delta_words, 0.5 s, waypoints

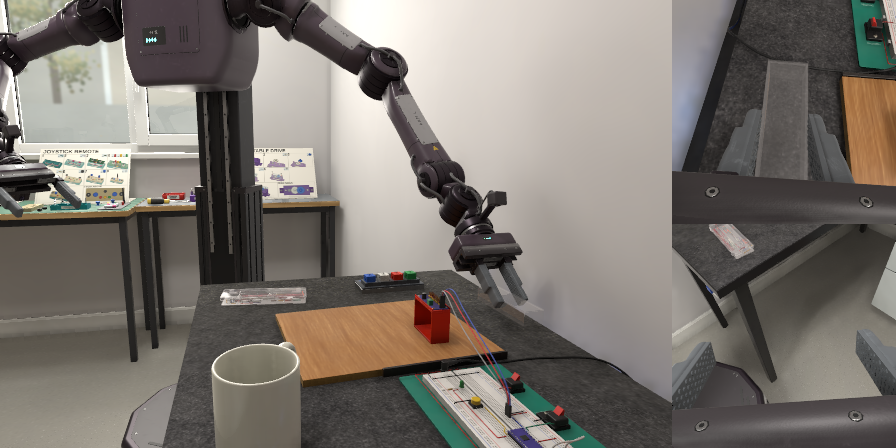R -589 133 928, 76 53 -36, -44 1 -90, 110. L 282 254 715, 20 62 -76, -96 0 -26, 34. Base. Camera 1052, 0 18 98, 100 0 0

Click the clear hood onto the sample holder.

R right 0 tipaway 0 L left 60 up 9 away 75 ccw 33 close 34 B500500500
